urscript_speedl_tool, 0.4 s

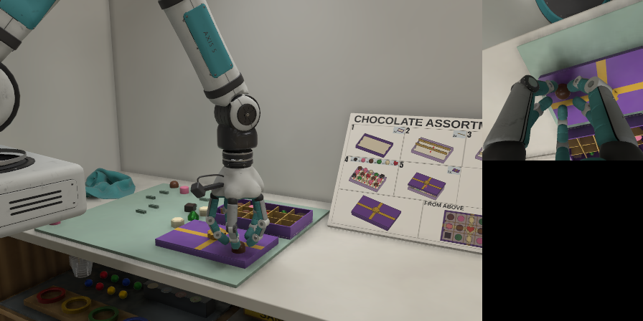R -9 347 865, 0 100 0, 21 0 98, 37, tips 0 -27 146, 25 -8 146, 15 21 146, -15 21 147, -25 -8 147. Base. Camera 401, 0 21 98, 100 1 0

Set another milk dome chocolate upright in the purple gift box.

speedl(in_tool([0.000, 0.000, 0.021, 0.01, 0.01, 0.00]), a=5)
rq_move(219)
set_thumb([0.000, 0.013, 0.000])
set_index([-0.015, 0.004, 0.000])
set_middle([-0.010, -0.013, 0.000])
set_ring([0.010, -0.012, 0.001])
set_little([0.016, 0.006, 0.001])
set_base([0.000, 0.000, 0.000])
